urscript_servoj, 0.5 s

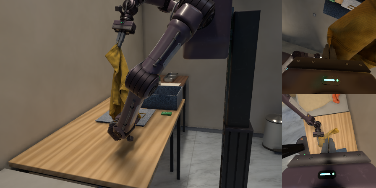R joints 115 38 -94 114 -61 17 -90, 462 5 1284, 18 47 -86, 98 -13 13, 2. L joints 36 30 -98 58 23 72 66, 390 6 945, -9 -98 16, 97 -12 -23, 3. Torso joints 901. Base. Camera 17 1010 1333, 31 -91 -27, -95 -31 -4
servoj([2.0066, 0.6660, -1.6436, 1.9855, -1.0676, 0.2923, -1.5638]) # right
rq_move(249) # right
servoj([0.6228, 0.5297, -1.7031, 1.0176, 0.3944, 1.2493, 1.1443]) # left
rq_move(249) # left
set_torso([0.901])
set_base([0.000, 0.000, 0.0000])

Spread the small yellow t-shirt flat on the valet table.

servoj([1.9805, 0.7725, -1.6434, 2.0513, -1.0404, 0.2931, -1.6008]) # right
rq_move(255) # right
servoj([0.8464, 0.7508, -1.9327, 1.2928, 0.3643, 1.0760, 1.1176]) # left
rq_move(255) # left
